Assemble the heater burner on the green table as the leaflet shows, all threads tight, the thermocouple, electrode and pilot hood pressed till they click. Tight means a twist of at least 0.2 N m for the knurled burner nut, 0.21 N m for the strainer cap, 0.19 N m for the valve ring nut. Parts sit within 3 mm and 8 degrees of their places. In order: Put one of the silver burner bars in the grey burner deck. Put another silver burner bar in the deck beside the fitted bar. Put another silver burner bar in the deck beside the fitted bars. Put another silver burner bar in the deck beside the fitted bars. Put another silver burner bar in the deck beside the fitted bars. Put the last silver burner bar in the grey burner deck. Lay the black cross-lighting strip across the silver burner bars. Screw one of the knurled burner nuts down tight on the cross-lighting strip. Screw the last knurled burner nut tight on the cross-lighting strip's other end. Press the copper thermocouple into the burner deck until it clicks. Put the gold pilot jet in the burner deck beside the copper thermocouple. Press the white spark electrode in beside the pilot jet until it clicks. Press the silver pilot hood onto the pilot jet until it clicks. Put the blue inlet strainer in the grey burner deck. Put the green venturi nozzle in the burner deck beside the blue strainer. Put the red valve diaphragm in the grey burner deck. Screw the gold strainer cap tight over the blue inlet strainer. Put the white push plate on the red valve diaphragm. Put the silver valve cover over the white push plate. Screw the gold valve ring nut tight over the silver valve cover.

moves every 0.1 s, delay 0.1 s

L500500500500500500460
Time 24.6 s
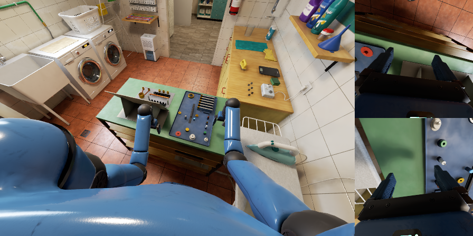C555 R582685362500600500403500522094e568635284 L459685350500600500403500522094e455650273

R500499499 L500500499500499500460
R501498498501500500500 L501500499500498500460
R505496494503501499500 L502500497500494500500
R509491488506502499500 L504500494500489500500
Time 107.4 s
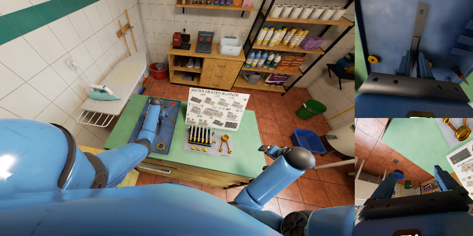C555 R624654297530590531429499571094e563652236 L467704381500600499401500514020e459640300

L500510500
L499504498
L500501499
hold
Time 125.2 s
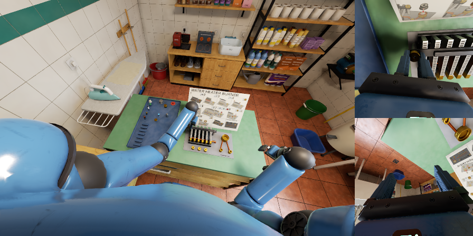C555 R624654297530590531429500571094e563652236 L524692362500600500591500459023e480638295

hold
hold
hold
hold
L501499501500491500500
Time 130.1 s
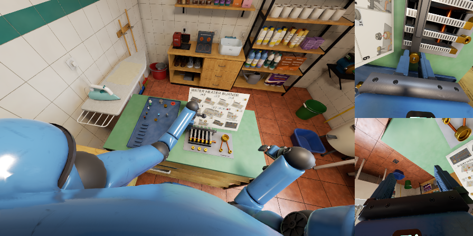C555 R624654297530590531429500571094e563652236 L525692363500600501471501404025e481638296

L500500499500558500500
L500500499499559500500
L500500499499559500500
L500500499500558500500
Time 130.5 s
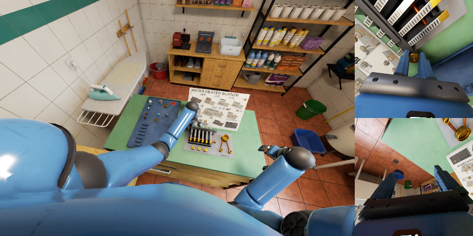C555 R624654297530590531429500571094e563652236 L525692363500600500408500462025e481638296

L500500499500558500500
L500500499500558500500
L500500499500558500500
L500500499500559500500
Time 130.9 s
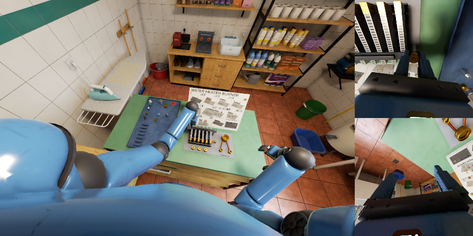C555 R624654297530590531429500571094e563652236 L525692363500600500407500537025e480638296

L500500499500559501500
L500500499500559501500
L500500499500558500500
L500500499500558500500
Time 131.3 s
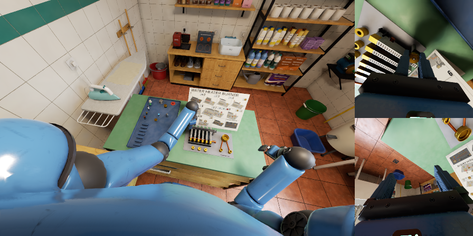C555 R624654297530590531429500571094e563652236 L525692363500600500482500598025e481638296

L500500499500559500500
L500500499500559500500
L500500499500558500500
L500500499500558500500
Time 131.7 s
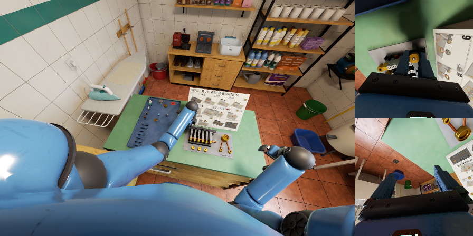C555 R624654297530590531429500571094e563652236 L525692363500600500565500576025e481638296

L500500499500558500500
L500500499500557500500
L500500499500551500500
L500500499500542500500
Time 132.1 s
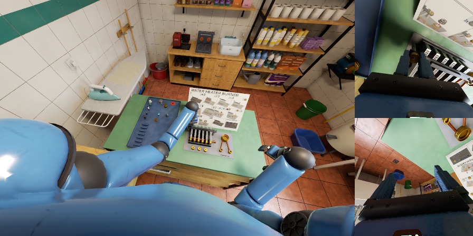C555 R624654297530590531429500571094e563652236 L525692363500600500600500499025e481638296

L500500499500525500500
hold
hold
hold
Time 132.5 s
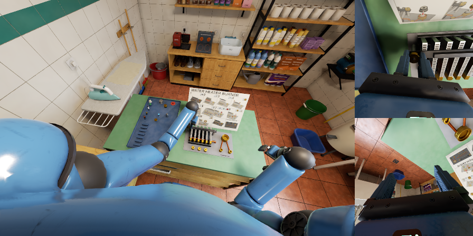C555 R624654297530590531429500571094e563652236 L525692363500600500592500460025e481638296

L500500499500500500510
L500500499500500500507
hold
hold
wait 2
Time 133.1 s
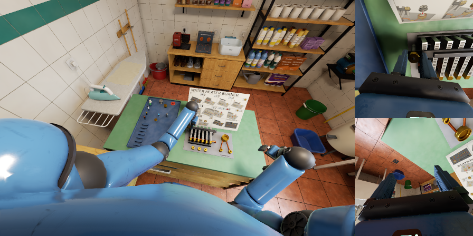C555 R624654297530590531429499571094e563652236 L525692363500600500591500459032e481638296

L500499500500491500500
L500499500500476500500
L500500500500461500500
L500500500500449500500
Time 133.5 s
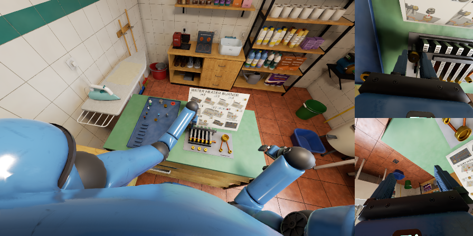C555 R624654297530590531429499571094e563652236 L525692363500600500599500483032e481638296

L500500500500443500500
L500499500500441500500
L500499500500442500500
L500500500500442500500
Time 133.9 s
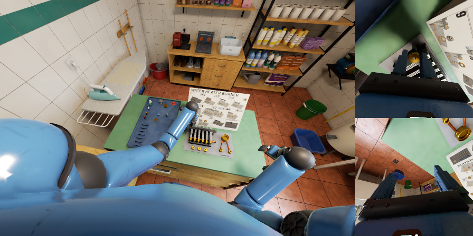C555 R624654297530590531429499571094e563652236 L525692363500600500577500563032e481638296

L500500500500441500500
L500500500500441500500
L500500500500442500500
L500500500500442500500
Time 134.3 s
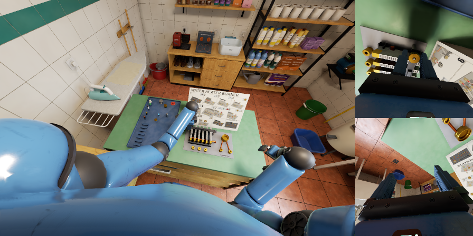C555 R624654297530590531429499571094e563652236 L525692363500600500499500600032e481638296

L500499500500442500500
L500499500500441500500
L500500500500441500500
L500500499500442500500
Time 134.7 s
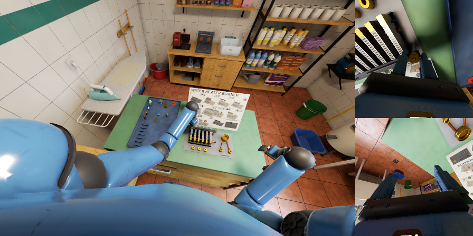C555 R624654297530590531429499571094e563652236 L525692363500600500422500562032e481638296

L500500499500442500500
L499500500500442500500
L499499500500442500500
L500499500500442500500
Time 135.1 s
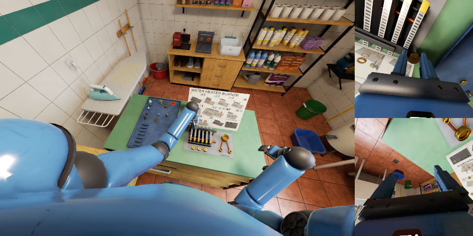C555 R624654297530590531429499571094e563652236 L525692363500600500402500479032e481638296

L500500500500441500500
L500500500500441500500
L500500500500442500500
L500500500501442500500
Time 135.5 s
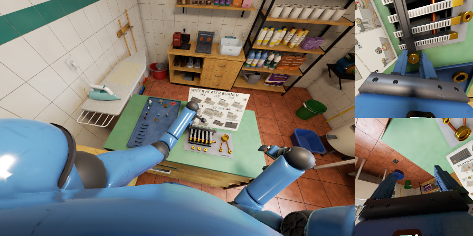C555 R624654297530590531429499571094e563652236 L525692363500600500455500411032e481638296

L500500500501442500500
L500499499500442500500
L500499499500445500500
L500500500500452500500
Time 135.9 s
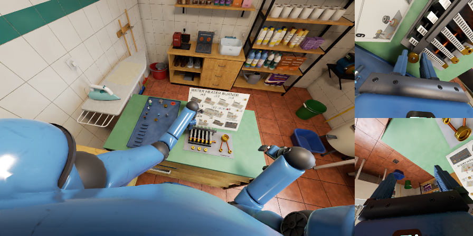C555 R624654297530590531429499571094e563652236 L525692363500600500540500408032e481638296

L500500500500467500500
L500500500500485500500
hold
hold
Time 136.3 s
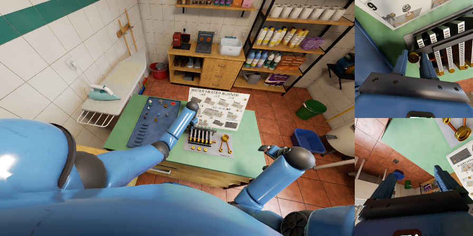C555 R624654297530590531429499571094e563652236 L525692363500600500573500431032e481638296

hold
L500499500500500500468
hold
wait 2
L500500499
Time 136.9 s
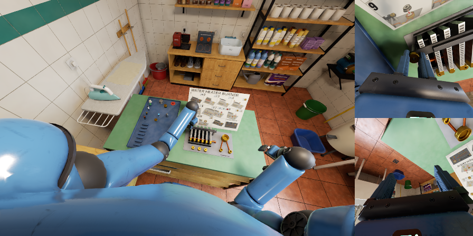C555 R624654297530590531429499571094e563652236 L525692363500600500573500431024e481638296

hold
L500500499500509500500
L500500499500524500500
L500500499500539500500
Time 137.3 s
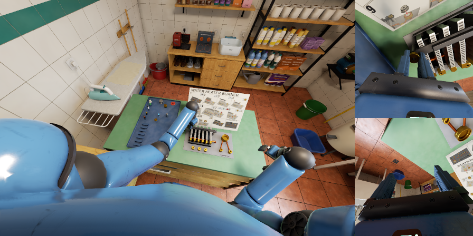C555 R624654297530590531429500571094e563652236 L525692363500600500565500424023e481638296

L500500499500551500500
L500500499500557500500
L500500499500558500500
L500500499500558500500
